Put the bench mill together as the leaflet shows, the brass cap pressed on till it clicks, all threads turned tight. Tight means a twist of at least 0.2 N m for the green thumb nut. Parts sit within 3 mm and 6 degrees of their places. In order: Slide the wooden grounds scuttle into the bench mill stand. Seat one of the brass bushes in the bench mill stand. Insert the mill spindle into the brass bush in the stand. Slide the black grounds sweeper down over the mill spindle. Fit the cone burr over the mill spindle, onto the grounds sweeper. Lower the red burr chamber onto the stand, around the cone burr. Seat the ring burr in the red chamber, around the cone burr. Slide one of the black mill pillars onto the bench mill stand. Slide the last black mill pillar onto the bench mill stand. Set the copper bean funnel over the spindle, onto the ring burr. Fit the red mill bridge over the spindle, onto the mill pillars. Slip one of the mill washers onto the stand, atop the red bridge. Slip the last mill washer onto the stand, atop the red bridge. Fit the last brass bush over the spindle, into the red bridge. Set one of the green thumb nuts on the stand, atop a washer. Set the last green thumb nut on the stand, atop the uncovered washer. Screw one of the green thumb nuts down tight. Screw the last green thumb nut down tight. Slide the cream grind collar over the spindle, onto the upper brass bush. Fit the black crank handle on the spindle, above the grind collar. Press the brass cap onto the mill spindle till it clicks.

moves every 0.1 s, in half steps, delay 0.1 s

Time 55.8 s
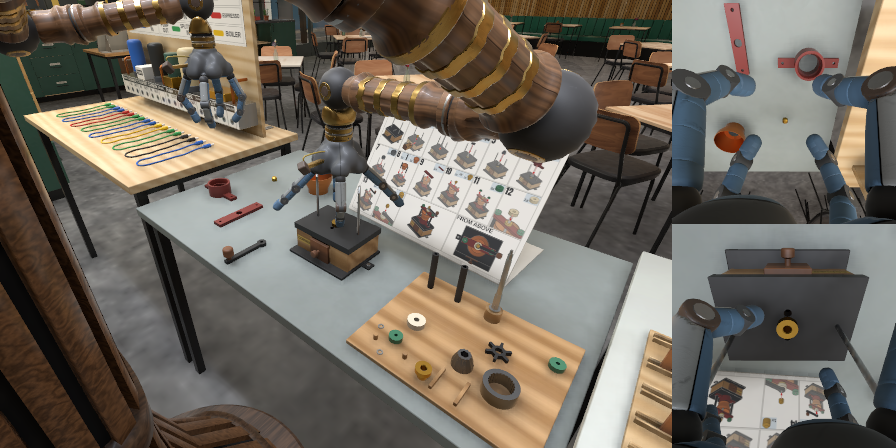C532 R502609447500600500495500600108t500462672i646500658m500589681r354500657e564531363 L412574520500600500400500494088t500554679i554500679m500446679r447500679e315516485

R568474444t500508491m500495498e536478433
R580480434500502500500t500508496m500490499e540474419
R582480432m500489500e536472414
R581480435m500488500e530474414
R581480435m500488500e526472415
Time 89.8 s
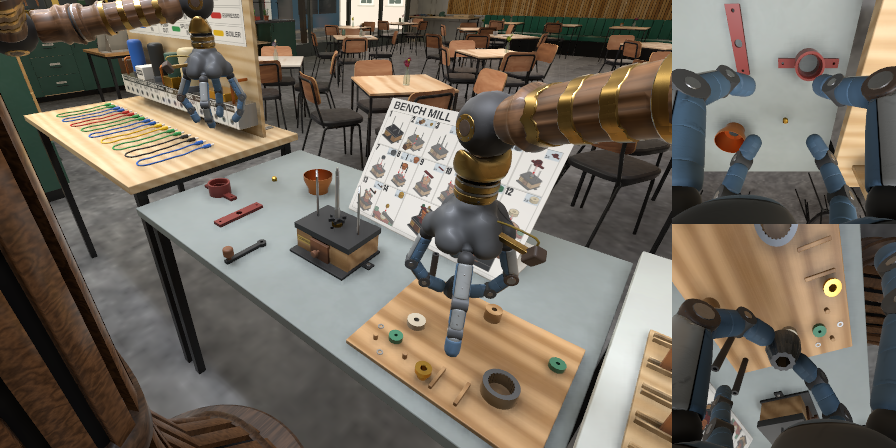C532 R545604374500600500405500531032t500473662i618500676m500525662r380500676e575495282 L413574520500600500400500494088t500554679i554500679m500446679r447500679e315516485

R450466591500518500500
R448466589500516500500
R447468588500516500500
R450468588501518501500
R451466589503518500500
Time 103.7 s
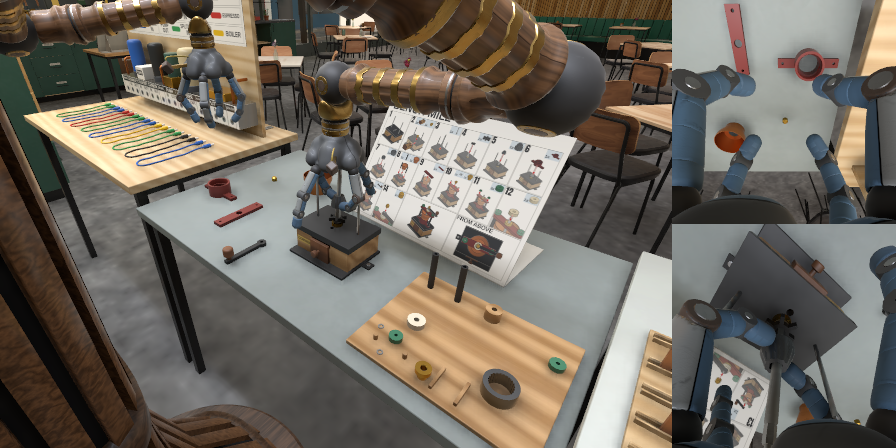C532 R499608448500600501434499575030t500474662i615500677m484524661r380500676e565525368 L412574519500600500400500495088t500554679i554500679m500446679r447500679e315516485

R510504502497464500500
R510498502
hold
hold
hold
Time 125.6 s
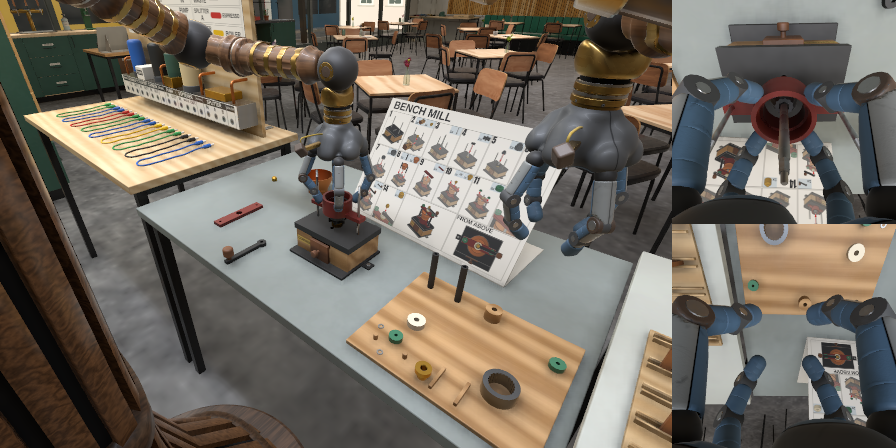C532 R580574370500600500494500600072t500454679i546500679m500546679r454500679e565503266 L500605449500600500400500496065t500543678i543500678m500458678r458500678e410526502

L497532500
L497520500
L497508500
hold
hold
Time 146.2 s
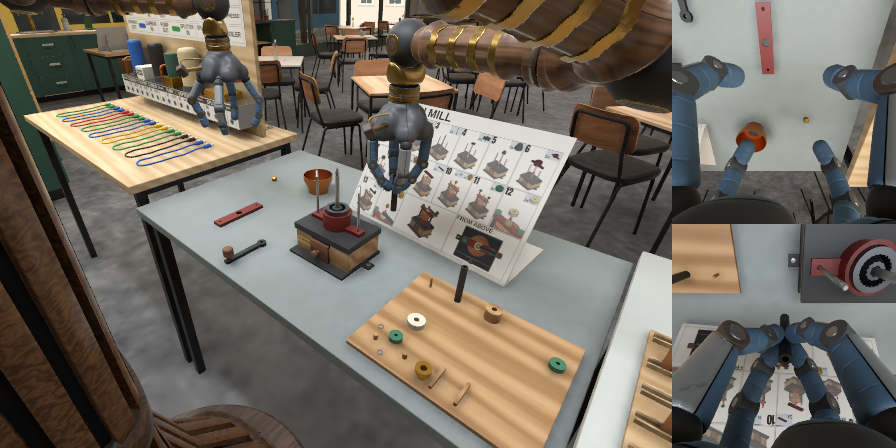C532 R529587443500600500495500600009t500487679i515500678m500515679r487500678e577511351 L425574509500600500400500495115t500567679i567500679m500433679r433500679e321495497

R428452548e478486584
R424454541e477486577
R420456534500498500500e475488574
R418456528e472486574
R416456527e469484573
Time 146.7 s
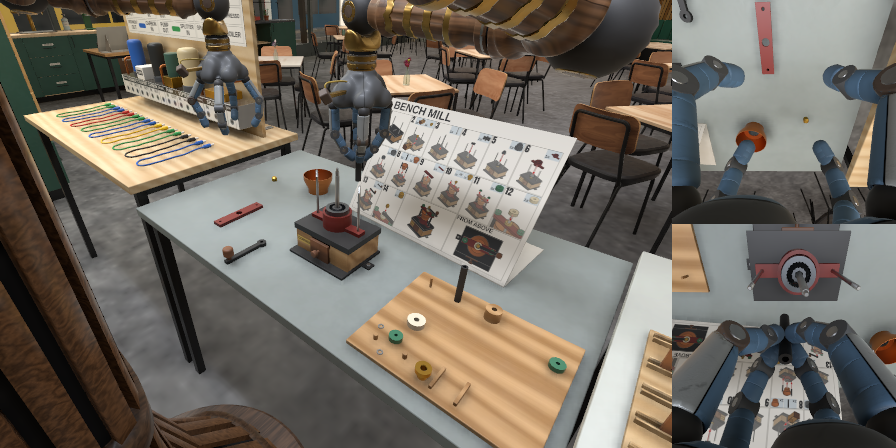C532 R507574455500600500495500600009t500487679i515500678m500515679r487500678e570507372 L425574509500600500400500495115t500567679i567500679m500433679r433500679e321495497

R418456528e466486570
R422462524e464486567
R442484517
R464508508
R483512502
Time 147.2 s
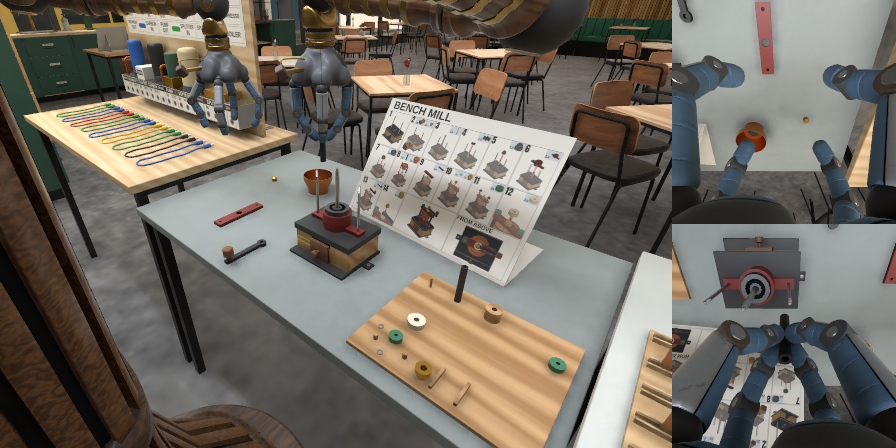C532 R489568461501600499495501600009t500487679i515500678m500515679r487500678e562504387 L425574509500600500400500495115t500567679i567500679m500433679r433500679e321495497

Rm501485491r513501492
hold
hold
R496504493
R492510488
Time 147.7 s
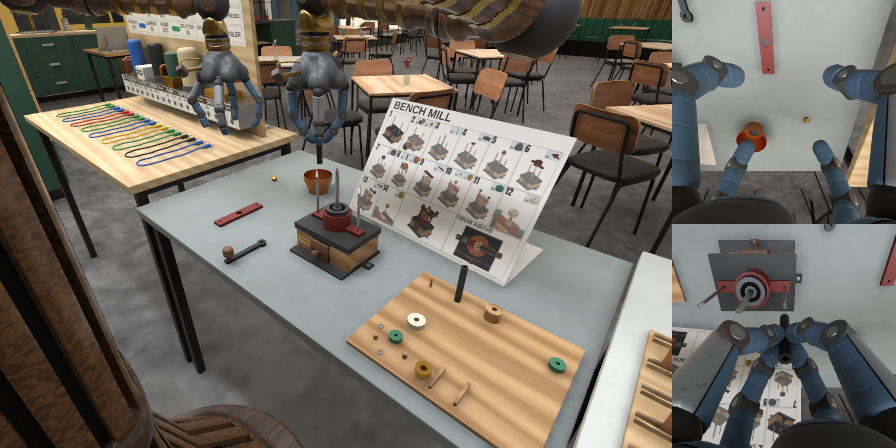C532 R489570461500600500494500600008t500487679i515500678m500515679r487500678e562505387 L425574509500600500400500495115t500567679i567500679m500433679r433500679e321495497

R491514487
R495514488
R499512493
R499510496
R500506497
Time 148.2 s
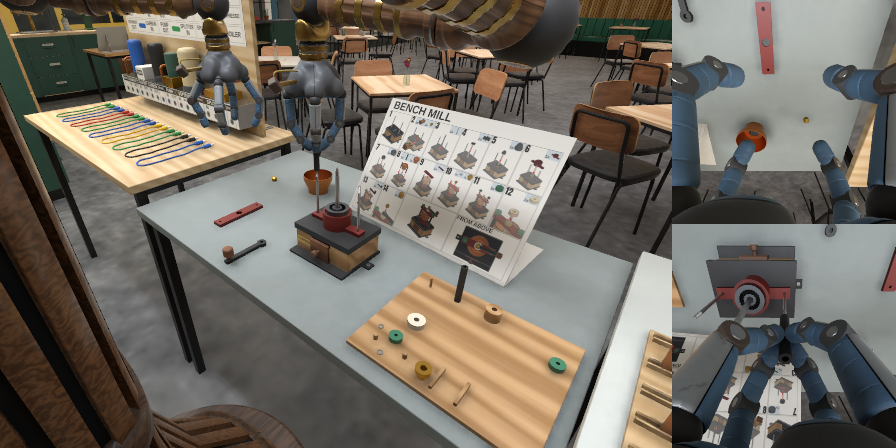C532 R487573459500600500494500600008t500487679i515500678m500515679r487500678e561508386 L425574509500600500400500495115t500567679i567500679m500433679r433500679e321495497

hold
hold
hold
R502504496
R503508497
R503512497
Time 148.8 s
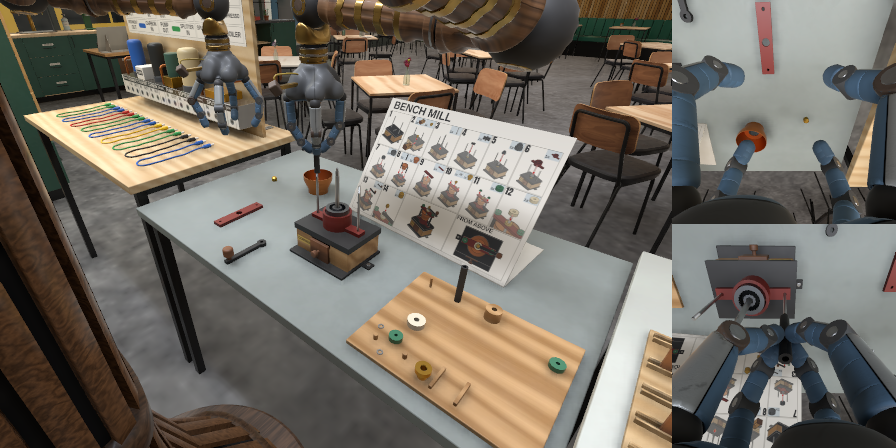C532 R488575459500600500494500600008t500487679i515500678m500515679r487500678e561509386 L425574509500600500400500495115t500567679i567500679m500433679r433500679e321495497

R502512496
R502512496
R500510497
R500506497
hold
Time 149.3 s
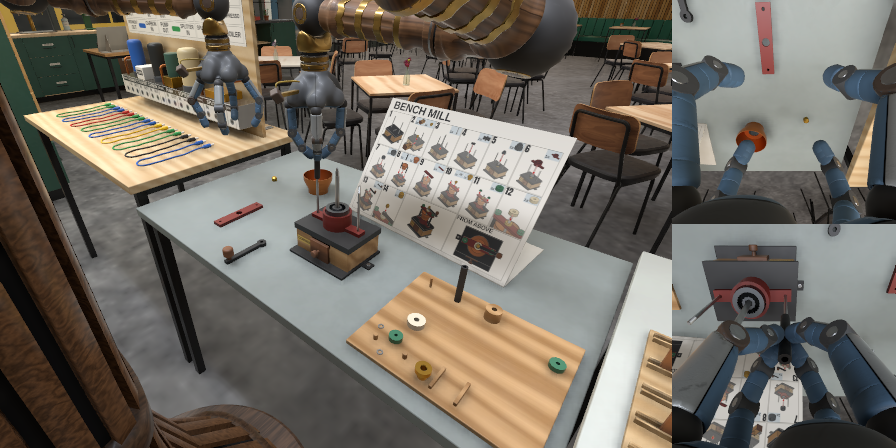C532 R488578459500600500494500600008t500487679i515500678m500515679r487500678e561511385 L425574509500600500400500495115t500567679i567500679m500433679r433500679e321495497

hold
R499514499
R496532498e494510503
R497546497
R500554497
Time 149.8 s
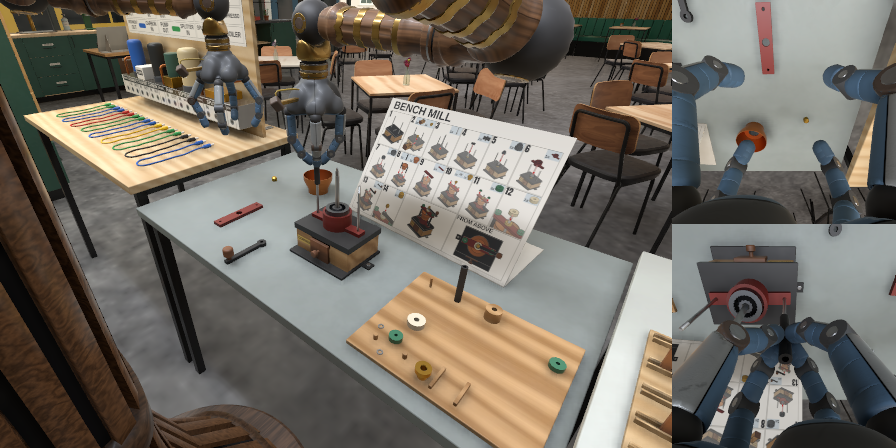C532 R487585460500600500494500600008t500487679i515500678m500515679r487500678e560513385 L425574509500600500400500495115t500567679i567500679m500433679r433500679e321495497

R500558497
R500556497
R500552497e493522495
R500544497t500510494i487501492r512501493e493516498
R499532499
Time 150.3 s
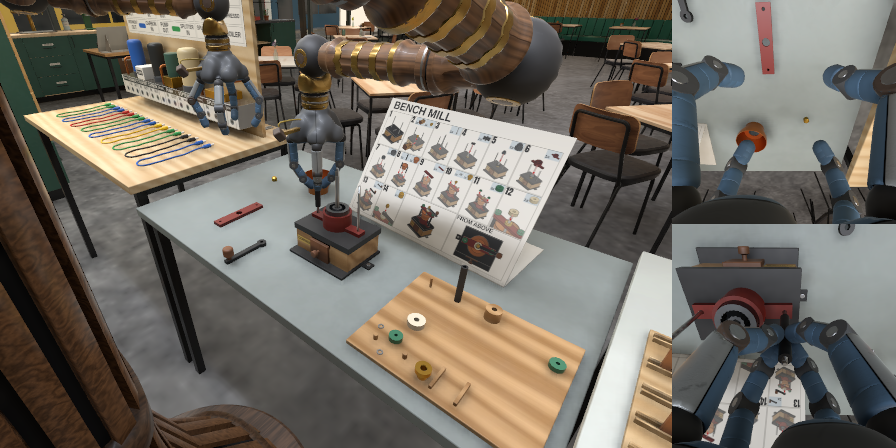C532 R487600460500600500494500600008t500487679i515500678m500515678r487500678e558520384 L425574509500600500400500495115t500567679i567500679m500433679r433500679e321495497

R500520497
hold
R500500497
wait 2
Rt500505497i493500497m500493496r506501497
Rt500501500i499500500m500499500r501500500
Rt500499500i501500500m500501500r499500500
Rt500498500i502500500m500502500r498500500
Rt500498499i502500499m500502499r498500499
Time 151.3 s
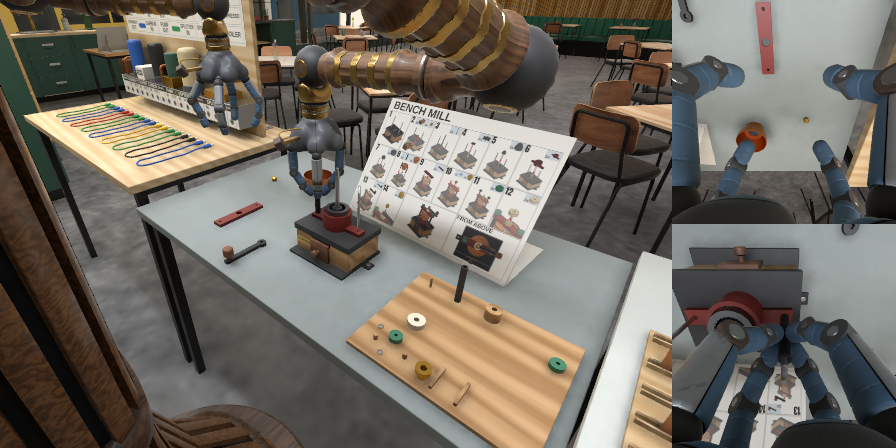C532 R487602460500600500494500600012t500485679i516500679m500516679r485500679e558521383 L425574509500600500400500495115t500567679i567500679m500433679r433500679e321495497

Rt500497499i503500499m500503499r497500499
Rt500494500i505500500m500505500r495500500
Rm500504501r495500501
Ri502500501r496500501
hold
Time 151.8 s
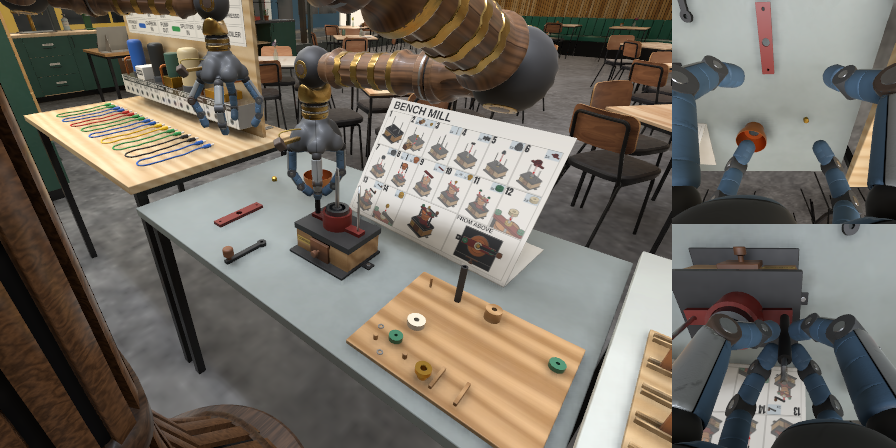C532 R487602460500600500494500600023t500479679i521500678m500521679r480500678e558521383 L425574509500600500400500495115t500567679i567500679m500433679r433500679e321495497

R500486497
R500464497
R500438497
R500416497e512456513
R505404493
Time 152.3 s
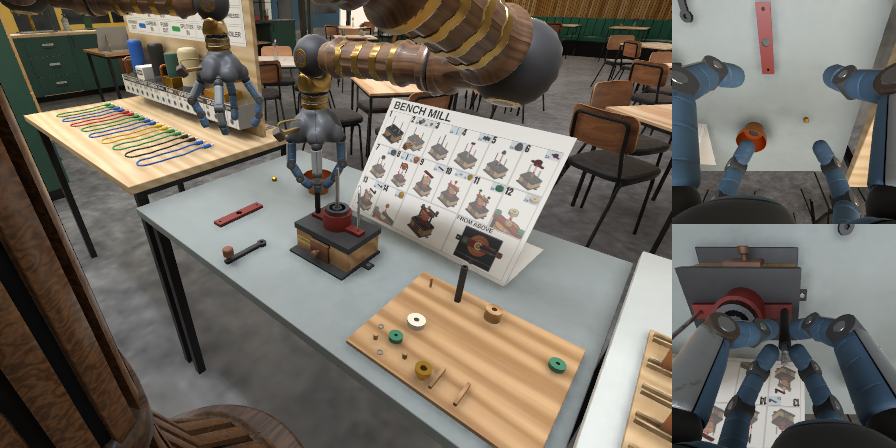C532 R487593459500600500494500600024t500478679i521500679m500521679r479500679e560516384 L425574509500600500400500495115t500567679i567500679m500433679r433500679e321495497

R513400488500500500500
R533418473
R559450455e541472450
R577480442e547484426
R583498437e544494415
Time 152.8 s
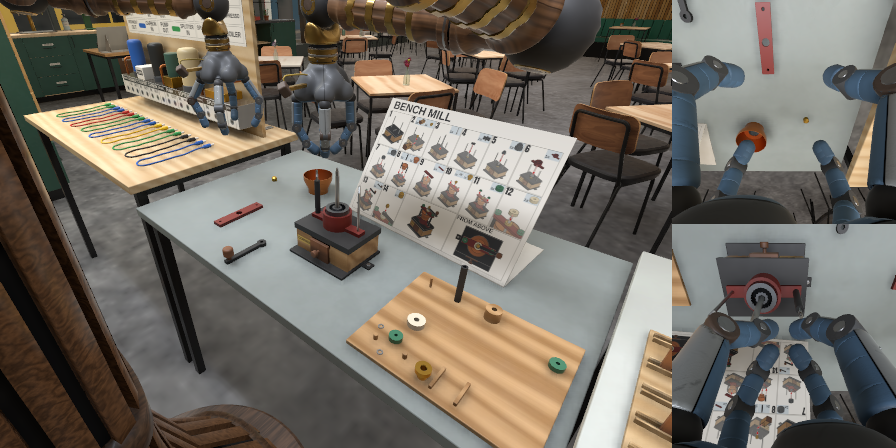C532 R497573453500600501494499600024t500478679i521500679m500521679r479500679e569507373 L425574509501600500400501495115t500567679i567500679m500433679r433500679e321495497

R583506437e539498411
R583508439e535500410
R583508439e531498408
R583506437e526494407
R583506437e521492409
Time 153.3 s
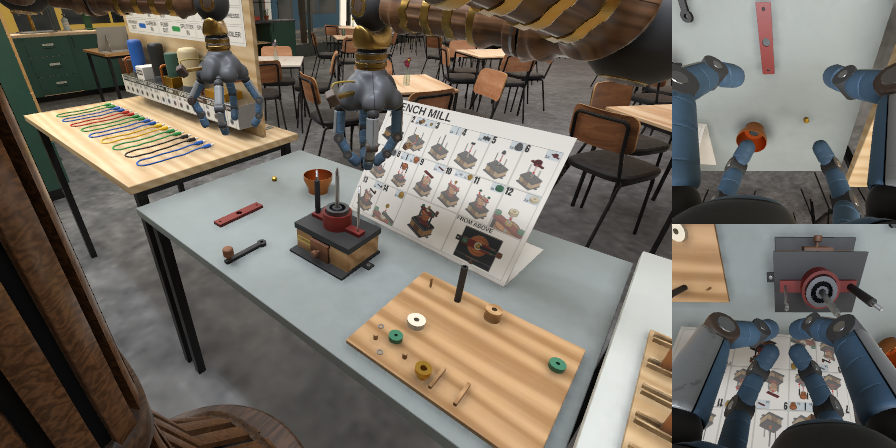C532 R520574436500600501494499600024t500478679i521500679m500521679r479500679e579506347 L425574509501600500400501495115t500567679i567500679m500433679r433500679e321495496

R583508437e516494407
R584508438e512490409
R584508438
R583508437
R581508438500502500500
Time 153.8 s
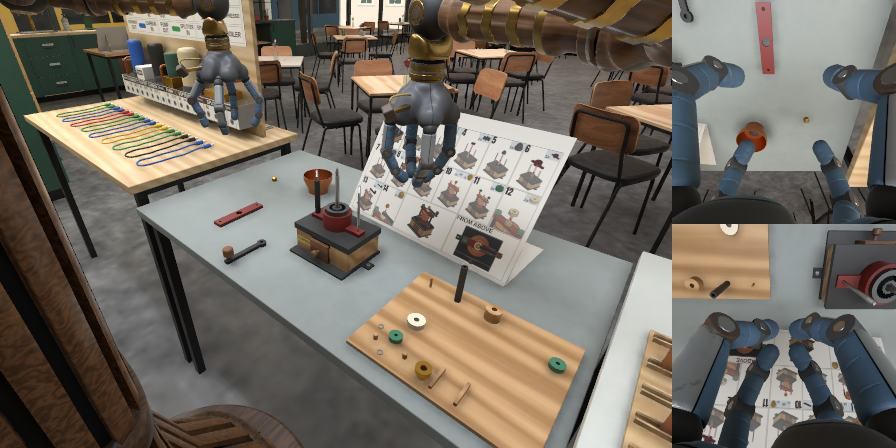C532 R543577420500600501494499600024t500478679i521500679m500521679r479500679e582505320 L425574509501600500400501495115t500567679i567500679m500433679r433500679e321495496

R583506439e496486420
R581506441e494482427
R572506446
R559506455
R537502469
